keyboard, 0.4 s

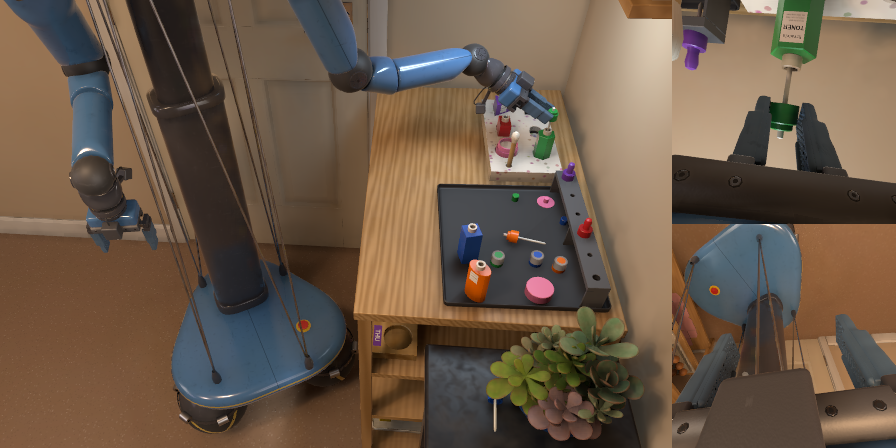R -490 901 822, -4 99 13, -100 -3 -6, 94. L 474 839 1152, 81 51 -30, 35 -1 94, 27. Base. Camera 1821, -3 72 69, 100 5 0

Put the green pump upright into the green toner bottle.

L> d1 f28 x6
